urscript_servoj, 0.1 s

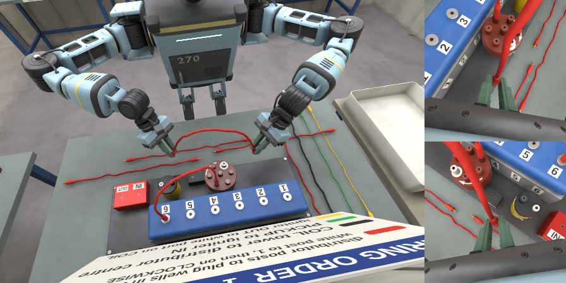R joints 121 52 -103 117 -99 56 22, 505 -163 158, 35 33 -88, 73 -68 4, 14. L joints 120 43 -104 99 -75 52 -22, 548 133 156, 17 -47 -86, -95 -32 -2, 14. Torso joints 450. Base. Camera 876 -50 765, -54 5 -84, 16 99 -4
servoj([2.1090, 0.9014, -1.7928, 2.0505, -1.7353, 0.9861, 0.3797]) # right
rq_move(223) # right
servoj([2.1003, 0.7584, -1.8197, 1.7242, -1.3044, 0.9095, -0.3822]) # left
rq_move(223) # left
set_torso([0.450])
set_base([0.000, 0.000, 0.0000])

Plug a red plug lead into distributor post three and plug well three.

servoj([2.0929, 0.7733, -1.7886, 2.0516, -1.9167, 0.9833, 0.7083]) # right
rq_move(255) # right
servoj([2.0576, 0.7224, -1.7844, 1.6290, -1.2853, 0.8512, -0.3967]) # left
rq_move(255) # left
set_torso([0.451])
